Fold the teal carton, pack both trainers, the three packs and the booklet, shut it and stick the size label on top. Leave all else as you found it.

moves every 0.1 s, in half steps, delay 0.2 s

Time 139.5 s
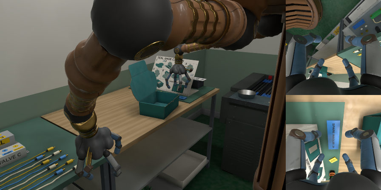C519 R566633691499600499401499490110t500435679i564500679m500565679r436500679e645535628 L463627434513592538433537435109t500564679i564500679m500436679r435500679e498500336

R502570496
R502560496503500499500e474528493
R502546496
R504532497
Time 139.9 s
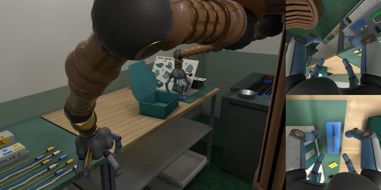C519 R566644691500600499401499490110t500435679i564500679m500565679r436500679e642541627 L463627434513592538434537435109t500564679i564500679m500436679r435500679e498500336

R503516499
hold
R503500499
Rt500503500i497500500m500497500r503500500
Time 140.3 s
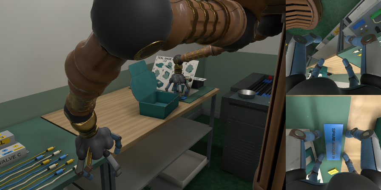C519 R566651691500600500401500490110t500435679i564500679m500565679r436500679e640544626 L463627434513592538433537435109t500564679i564500679m500436679r435500679e498500336

Rt500505500i495500500m500499500r505500500
Rt500505500
Rt500505500i495500500r505500500
Rt500505500i495500500r505500500
Rt500505500i495500500r505500500
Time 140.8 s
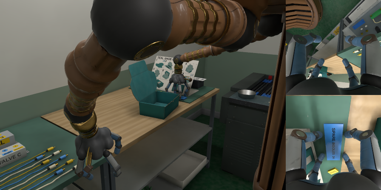C519 R566651691500600500401500490105t500440679i561500679m500565679r439500679e640544626 L463627434513592538434537435109t500564679i564500679m500436679r435500679e498500336

Rt500506500i495500500r505500500
Rt500506500i495500500r505500500
Rt500506500i495500500r506500500
Rt500506500i495500500r506500500
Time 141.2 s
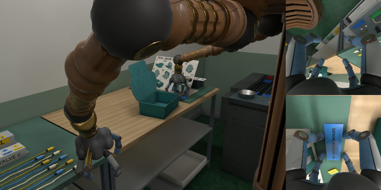C519 R566651691500600500401500490098t500447679i556500679m500565679r443500679e640544626 L463627434513592538434537435109t500564679i564500679m500436679r435500679e498500336

Rt500501500i500500501r506500500
Ri501500500r506500500
Rr506500500
Ri500499500r506500500
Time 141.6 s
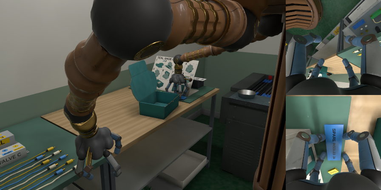C519 R566651691500600500401500490094t500451679i554501679m500564679r449500679e640544626 L463627434513592538433537435109t500564679i564500679m500436679r435500679e498500336

Rr506500500
Rr507500500
Rr507500500
Rt500505499i494500499m500494499r506500498 L503498499
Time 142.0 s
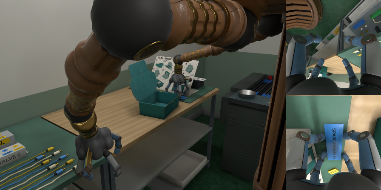C519 R566651691500600501401500490094t500450679i555500679m500564679r453500680e640544626 L463627434513592538433537435109t500564679i564500679m500436679r435500679e498500336

Rt500509497i488500497m500488498r512500495
Rt500511496i483500495m500484497r515500494
Rm499488498r512501496
Ri485497496r509502497
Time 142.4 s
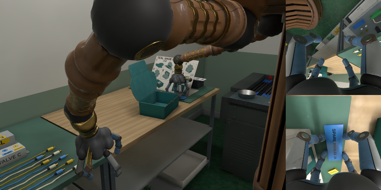C519 R566652691500600500401500490085t500454678i553501679m501559678r459499678e640544626 L463627434513592538433537435109t500564679i564500679m500436679r435500679e498500336

Ri486496496
R501498498i487495496m497492498r508503497
R501494498
R503486499i487494496
R503476499t500503500i493498499m498497500r505502499
R502462501t500502500i493498499m498496500r507502498
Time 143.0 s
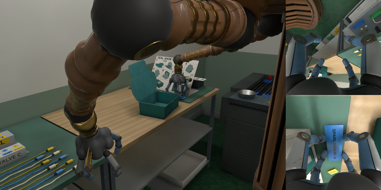C519 R566651690500600500401500490077t500457677i548502677m502554677r462498677e640544626 L463627434513592538433537435109t500564679i564500679m500436679r435500679e498500336

R500448500t500503499i492498498m498495499r508502497
R501434498t500504499i492498498e507462513
R502422496
R503434499
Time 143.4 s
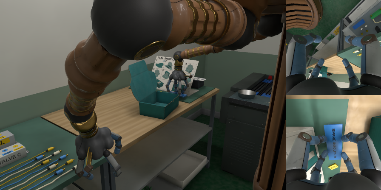C519 R566643691500600501401500490074t500458677i546502677m502553677r462498677e643540627 L463627434513592538434537435109t500564679i564500679m500436679r435500679e498500336

R503468499
hold
hold
hold
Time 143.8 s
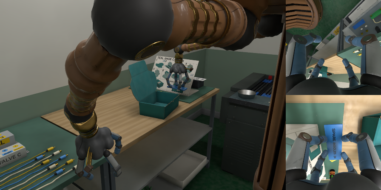C519 R566631690500600501401500490074t500459677i546503677m502552677r462498677e647533629 L463627434513592538434537435109t500564679i564500679m500436679r435500679e498500336

hold
hold
R504496497
R504494497
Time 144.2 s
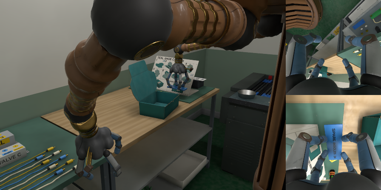C519 R566631691500600500401500490073t500459677i546503677m502552677r462498677e646533629 L463627434513592538433537435109t500564679i564500679m500436679r435500679e498500336

hold
hold
hold
R477492463500498500500
R454484425500496500500e496490503
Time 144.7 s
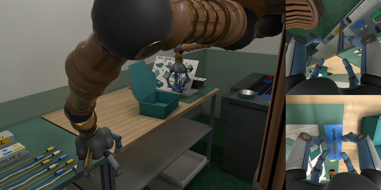C519 R566631690500600500401500490073t500459677i546503677m502552677r462498677e647533629 L463627434513592538433537435109t500564679i564500679m500436679r435500679e498500336

R446478411500494500500e491486504
R447478412500494500500e487492502
R447480412498494499500e478496502
R448480415498494499500e476490503
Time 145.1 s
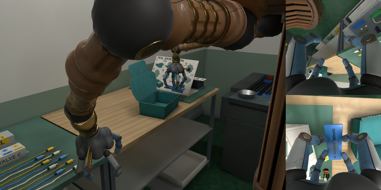C519 R558628678500600501401500487073t500459677i546503677m502552677r462498677e647531629 L463627434513592538433537435109t500564679i564500679m500436679r435500679e498500336

R447480414497494501500e471492503
R447480414497496501500e468496501
R448480415499496502500e465494502
R448482415500494500500
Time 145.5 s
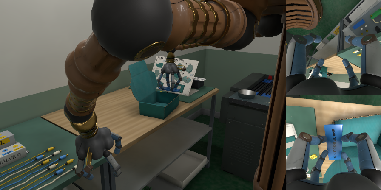C519 R546624659500600501402500483073t500459677i546503677m502552677r462498677e644529630 L463627434513592538434537435109t500564679i564500679m500436679r435500679e498500336

R449482418498494499500
R452486424497494501500
R470510450e468508496
R487534474
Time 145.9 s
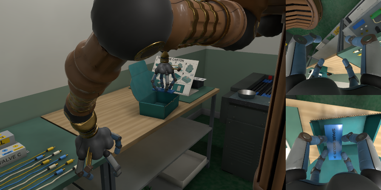C519 R534620640500600501402500479073t500459677i546503677m502552677r462498677e636528630 L463627434513592538434537435109t500564679i564500679m500436679r435500679e498500336

R498552492
R504562497
R504572500
R504576502e483540489
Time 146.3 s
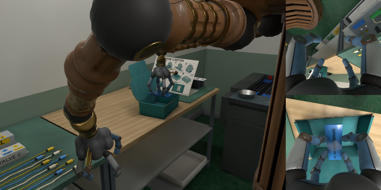C519 R529626633500600500403500478073t500459677i546503677m502552677r462498677e631532629 L463627434513591538434537435109t500564679i564500679m500436679r435500679e498500336

R503570499e483534489
R503560499e486534488
R503548499e487526491 L503498499
R503534499e490518493
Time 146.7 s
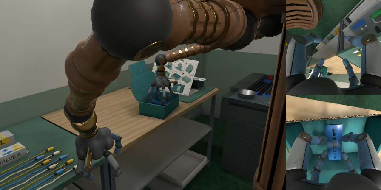C519 R529642633500600500403500478073t500459677i546503677m502552677r462498677e628540626 L463627434513592538434537435109t500564679i564500679m500436679r435500679e498500336

R503516499t500498500i496497499m498497500r501502499
Rt500490501i504497500m498501501r490502501
Rt500485502i510497501m498504502r482503502
Rt500487501m499505501r481502502
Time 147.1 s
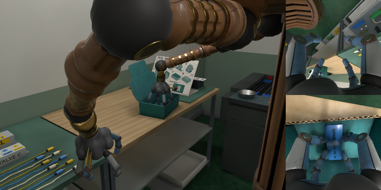C519 R529651633500600500403500477073t500459677i546503677m502552677r462497677e627545625 L463627434513592538434537435109t500564679i564500679m500436679r435500679e498500336

Rt500493501r489501501
hold
Rr499500500
R502496501
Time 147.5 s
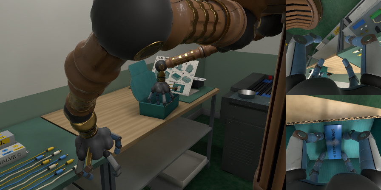C519 R529650633500600500403500478093t500444679i555500678m500556679r444500679e627544625 L463627434513591538434537435109t500564679i564500679m500436679r435500679e498500336

R502476501
R503450499
R504424500
R504406500e508450515
